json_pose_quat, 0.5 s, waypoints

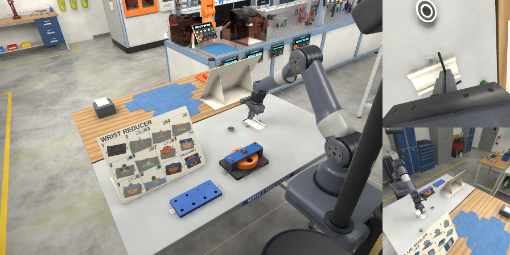R 641 -64 44, 29 0 -96, 96 2 29, 5. Base. Camera -298 797 834, 74 -37 -56, -49 -87 -8
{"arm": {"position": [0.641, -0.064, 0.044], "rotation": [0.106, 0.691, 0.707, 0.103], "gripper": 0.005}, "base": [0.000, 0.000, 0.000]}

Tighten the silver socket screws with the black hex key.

{"arm": {"position": [0.627, -0.065, 0.063], "rotation": [0.086, 0.705, 0.699, 0.081]}}
